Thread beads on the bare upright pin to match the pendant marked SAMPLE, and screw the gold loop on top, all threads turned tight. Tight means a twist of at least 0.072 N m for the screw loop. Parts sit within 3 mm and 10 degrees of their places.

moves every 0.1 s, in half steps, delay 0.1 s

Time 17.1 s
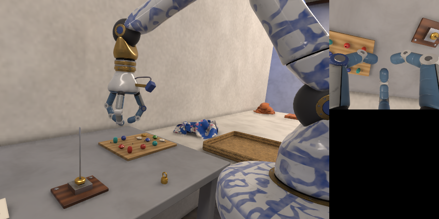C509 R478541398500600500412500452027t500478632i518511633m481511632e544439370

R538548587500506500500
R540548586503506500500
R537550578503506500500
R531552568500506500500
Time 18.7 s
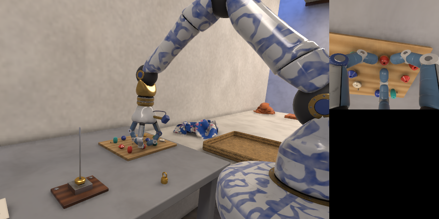C509 R489567422500600500409500458027t500478632i518511633m481511632e539450387

R500512500
hold
hold
hold
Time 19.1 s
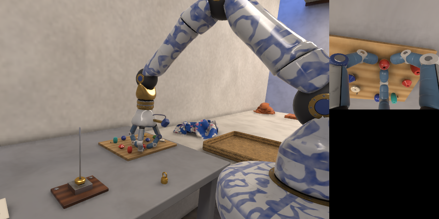C509 R489568422500600500409500458027t500478632i518511633m481511632e539451387

Rt500503500i498499500m502499500
Rt500505500i496497500m504498500
hold
Rt500504500i496497500m504498500
Rt500503500i495498500m504498500
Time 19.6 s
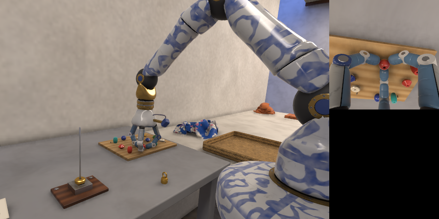C509 R489568422500600500409500458018t500483633i515508633m485508632e539451387

Rt500498500i500500499m504498500
Rt500500499i498499498m501499499
Rt500503498i496497497m503498497
Rt500505498i494497497m504498497
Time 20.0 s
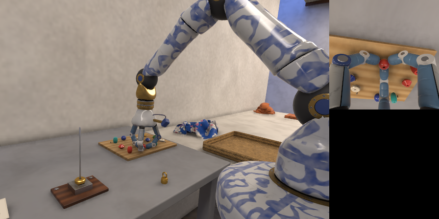C509 R489568422500600500409500458017t500483632i514508632m487508632e539451387

Rt500504498
R500496500
R500482500
R500464497
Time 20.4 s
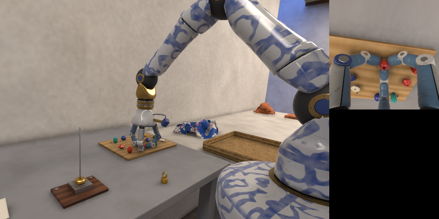C509 R489567422500600500409500458015t500484632i514508632m487508632e539450387

R498438491500498500500
R491418479500494500500
R479420451500492500500
R466436425500492500500i495496497m505497497
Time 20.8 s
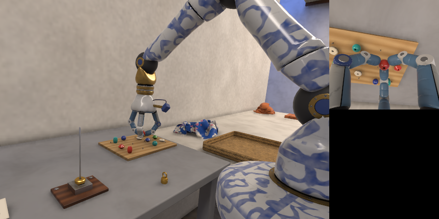C509 R486550415499600500411500455015t500484632i514508632m487508632e544443380

R462446413499494498500t500504498i494495496m506497496
R461450409499494498500
R458452408500494500500
R458452408500494500500i495496497m504498498
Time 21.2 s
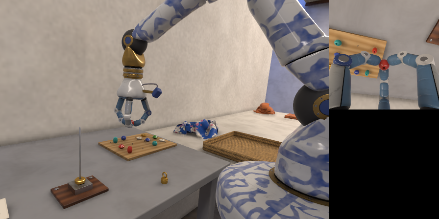C509 R476539395500600501413500451015t500484632i514507632m487507631e545438370

R459452410499492498500i494496496m505497497
R458454408497492500500i495496497m504498498
R458460405498494501500i494496496m505497497
R458468405500494500500i494495496
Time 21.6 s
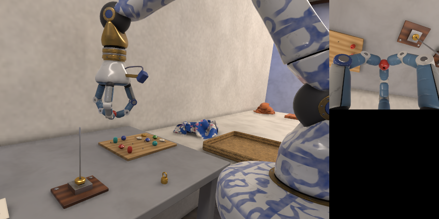C509 R468530377500600500415500447015t500484632i514507632m487507631e543437363

R458480408499494498500t500505497
R460492414497494500500t500504498i495496497m504498498
R472504436
R485510461t500504497i494496496m505497497
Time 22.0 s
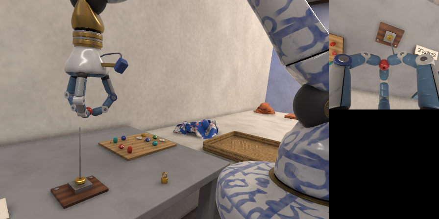C509 R460528358500600500418500443015t500484632i514507632m487507632e538440358

R492508483i494495496
hold
hold
hold
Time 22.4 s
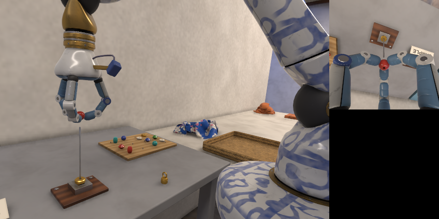C509 R459529357500600500418500443015t500484632i514507632m487507632e537440358

hold
R500510500
R500520500
R498520501
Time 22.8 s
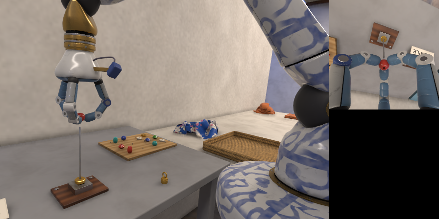C509 R459531357500600500418500443015t500484632i514507632m487507632e536441358

R501518502
R501528502
R500542500
R497558500
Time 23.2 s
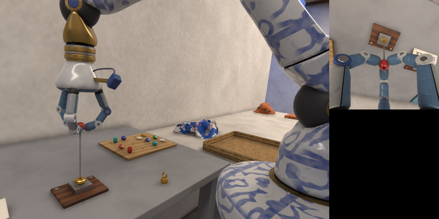C509 R459538357500600500418500443015t500484632i514507632m487507631e534442358

R500568500
R501562502
R500548500
R500526500
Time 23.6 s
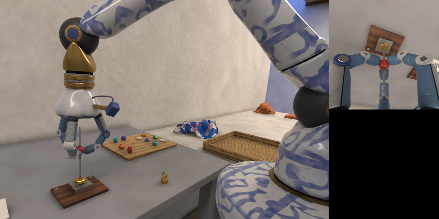C509 R459551357500600500418500443015t500484632i514507632m487507631e529446359

hold
hold
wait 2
Rt500502499i497498498m502498499
Rt500501500i499500500m501500500
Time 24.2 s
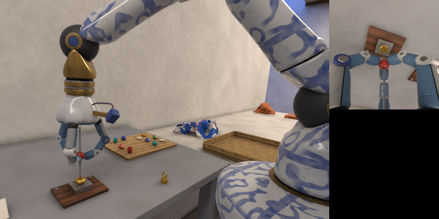C509 R459552357500600500418500443015t500483632i514507632m487507632e529446359

Rt500499500i501500500m499501500
Rt500498500i501501500m499501500
Rt500498499i502501499m498501499
R500496500t500497499i502501499m497501499
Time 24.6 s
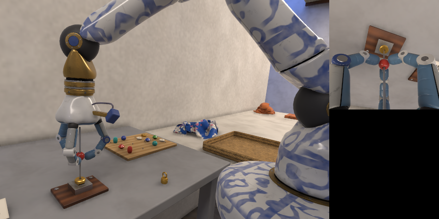C509 R459552357500600500418500443019t500481632i516508633m486508632e529446359

R500474500t500495500i505503500m495503500
R502446499t500496501
R503420500t500498501m497502501
R504408505i501501500m498501501e531474488
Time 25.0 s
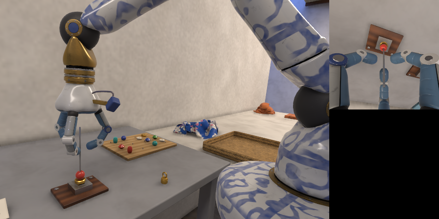C509 R459541357500600500418500443029t500477632i520511633m481511632e533443359

R509418531500496500500
R516438559502494499500
R521470585502494499500
R523500597500492500500
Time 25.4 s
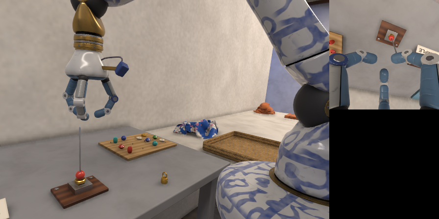C509 R462528369500600500420500441030t500477632i520511632m480511632e539439361

R525516600500492500500
R525524600502494499500
R524530598502494499500
R523534597500492500500
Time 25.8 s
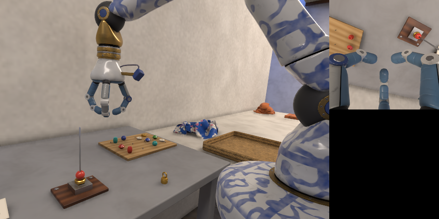C509 R468534393500600500424500436030t500477632i520511632m480511632e541440369

R525534595500492500500
R525532595503494500500
R525532595503494500500
R525534595500494500500
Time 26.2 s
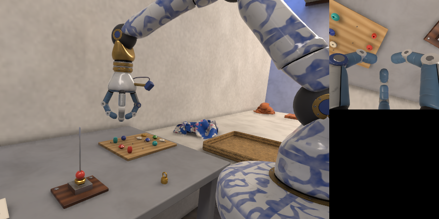C509 R474541414500600500427500431030t500477632i520511632m480511632e540444379

R524534598500494500500
R524532598501494502500
R526532597503492500500
R525534595503492500500
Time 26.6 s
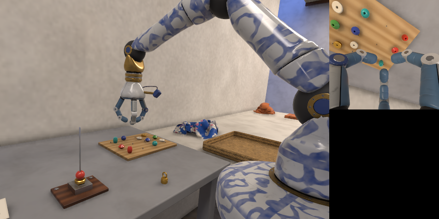C509 R479548433500600499431500428030t500477632i520511632m480511632e540452390

R521540588501494502500
R520544573501494502500
R513542546
R506536521
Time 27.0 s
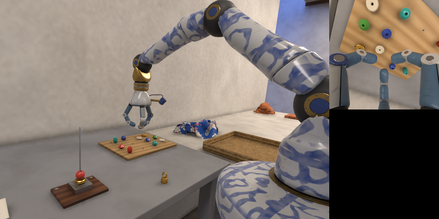C509 R483557448500600499434500425030t500477632i520511632m480511632e539461400

R501522507
hold
hold
hold
hold
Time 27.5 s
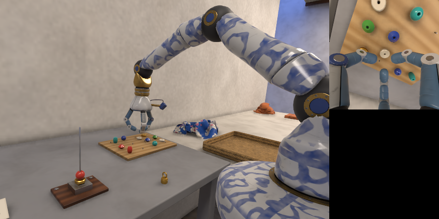C509 R483560449500600500434500425030t500477632i520511632m480511632e539462401

R500518497
R500534497
R499538498
R500532500
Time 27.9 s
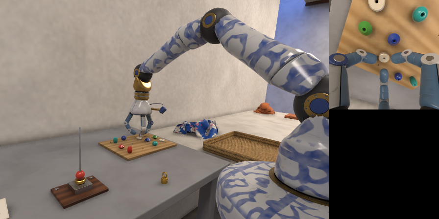C509 R483566449500600500434500425030t500477632i520511632m480511632e538464402

R500522500
R500512500
hold
hold
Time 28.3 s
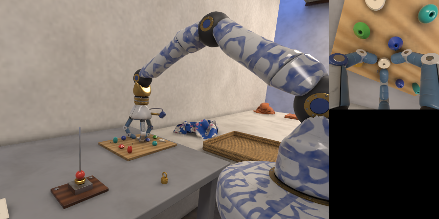C509 R483569449500600500434500425029t500477632i520511632m480511632e537466402

Rt500505500i496498500m504498500
hold
Rm504498500
Rt500503501i496498501m504498501
Rm504498501
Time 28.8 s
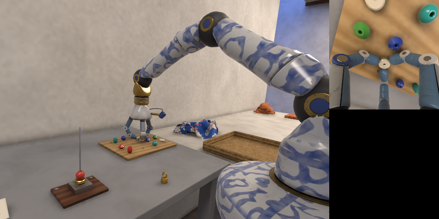C509 R483569449500600500434500425021t500482632i516509632m484509632e537466402

Rt500499500i499500499m502499499
Rt500503497i494497496m506497495
Rt500506495i490494492m510494492
R500494500t500507495i489494492m511494492
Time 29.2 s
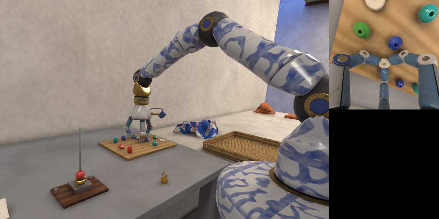C509 R483569449500600500434500425018t500483631i515508631m485508631e537466402

R500476500i490495493
R499450496i490495494
R499426486500504500500
R491422463500506500500
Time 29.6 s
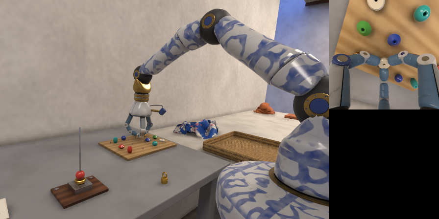C509 R483561448500600500433500425017t500483631i515508631m486508631e539461400

R484438431499506498500
R478452411499508498500
R476460402499508498500
R476464399499506498500
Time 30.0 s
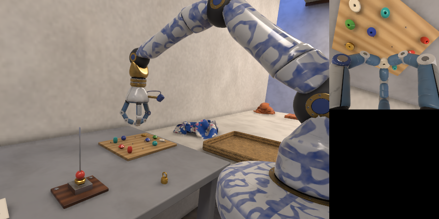C509 R479548433500600501429500429017t500483631i515508631m486508631e540450388

R475464400499506498500
R475464400497508500500
R475464400497508500500
R475464400499506498500
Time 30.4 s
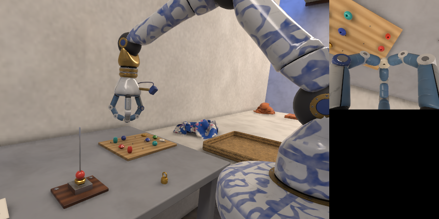C509 R473541411500600500425500433017t500483631i515508631m486508631e541443377

R475464400500506500500
R475464400498508501500
R477464401497508500500
R475468400499506498500
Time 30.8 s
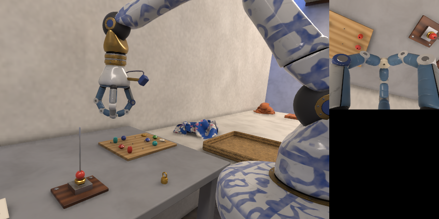C509 R467533389500600500422500438017t500483631i515508631m486508631e541439367

R473472399499506498500
R475478400498508501500
R478486405498508501500
R482496422
